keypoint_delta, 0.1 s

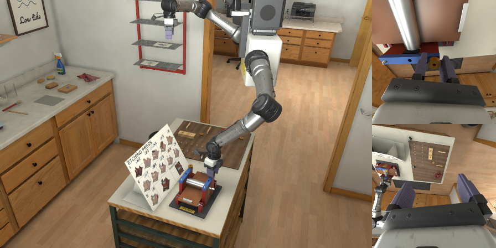R -95 496 1935, 0 100 0, 5 0 100, 94. L 149 1042 1289, -1 100 0, 62 1 78, 30. Base. Camera 1195, 0 50 86, 100 -1 0

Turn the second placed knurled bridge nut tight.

R500500500 L500500500479500510520501490 B500500500
